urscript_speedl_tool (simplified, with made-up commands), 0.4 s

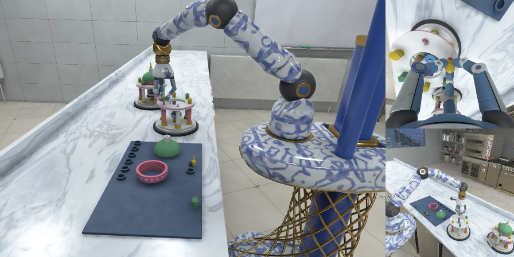R -117 350 1095, 1 100 0, -98 1 18, 13, tips 0 -14 146, 12 8 146, -14 8 146. Base. Camera 509, 1 41 91, 100 -2 0

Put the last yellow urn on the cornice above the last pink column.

speedl(in_tool([0.000, 0.001, 0.018, 0.00, 0.00, 0.00]), a=5)
rq_move(255)
set_thumb([0.000, 0.000, 0.000])
set_index([0.000, 0.000, 0.000])
set_middle([0.000, 0.000, 0.000])
set_base([0.000, 0.000, 0.000])
